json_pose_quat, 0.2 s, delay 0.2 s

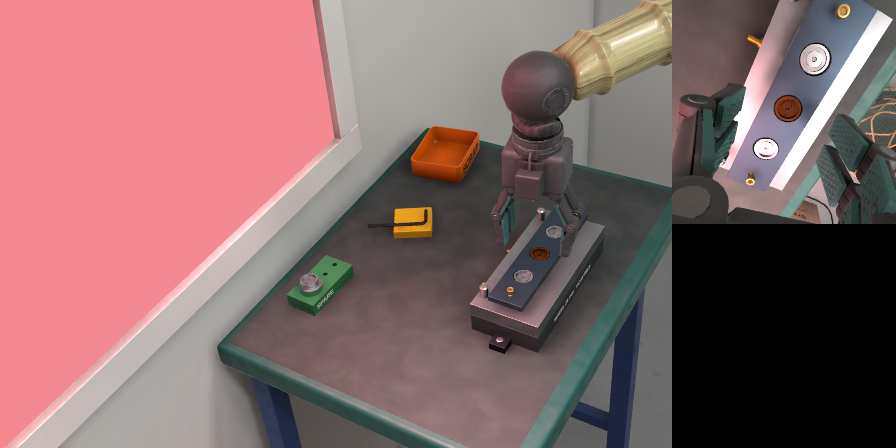R 700 7 912, 0 0 -100, -93 -36 0, 74. Camera 120 808 1746, 61 -48 -62, -69 -71 -13
{"arm": {"position": [0.700, 0.007, 0.912], "rotation": [0.001, -0.825, 0.565, 0.000], "gripper": 0.074}}

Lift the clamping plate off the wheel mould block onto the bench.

{"arm": {"position": [0.700, 0.001, 0.912], "rotation": [0.001, -0.775, 0.632, 0.000]}}
